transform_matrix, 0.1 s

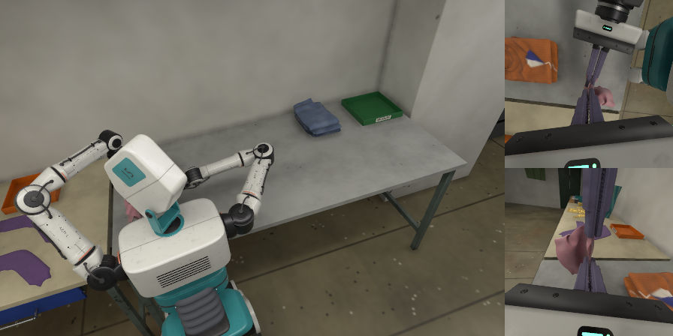R 386 84 968, 25 89 -37, 96 -28 -1, 3. L 386 94 1047, 5 0 -100, -99 -14 -5, 4. Base. Camera -654 -53 1936, 70 -25 -67, -40 -91 -8
right matrix: 0.110 0.961 0.254 0.386 0.358 -0.277 0.892 0.084 0.927 -0.007 -0.375 0.968; gripper: 0.003
left matrix: 0.142 -0.988 0.053 0.386 -0.990 -0.142 -0.003 0.094 0.010 -0.052 -0.999 1.047; gripper: 0.004
base: 0.000 0.000 0.000

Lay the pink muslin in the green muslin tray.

right matrix: 0.110 0.961 0.254 0.386 0.359 -0.277 0.892 0.084 0.927 -0.007 -0.375 0.968; gripper: 0.000
left gripper: 0.044
